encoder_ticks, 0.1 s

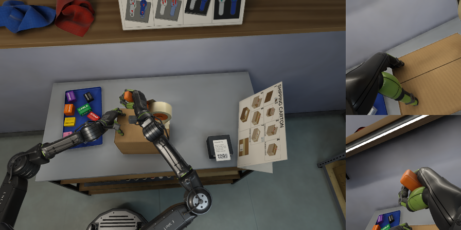R joints 94 60 -79 97 73 -23 80, 621 -187 420, 40 83 -40, 90 -27 33, 0, tips 18 45 116, 20 38 95, 5 37 67, -11 32 63, -20 30 68. L joints 85 -1 -77 70 48 -70 78, 590 -153 219, 5 -34 -94, -100 1 -5, 90, tips 18 6 125, 20 -97 127, 5 -101 125, -11 -105 121, -28 -102 103. Torso joints 457. Base. Camera 135 -388 1237, 44 -1 -90, -2 -100 1
3116,2729,1150,3154,2875,1791,2957,0,18,45,116,20,38,95,5,37,67,-11,32,63,-20,30,68,3013,2034,1175,2840,2596,1252,2937,90,18,6,125,20,-97,127,5,-101,125,-11,-105,121,-28,-102,103,457,0,0,2048

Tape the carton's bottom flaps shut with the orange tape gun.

3116,2697,1149,3168,2780,1759,3029,0,22,70,101,18,28,90,5,39,63,-11,34,59,-18,30,69,3006,2031,1176,2829,2608,1256,2928,92,15,8,124,21,-101,125,4,-101,126,-13,-103,122,-28,-102,103,454,0,0,2048
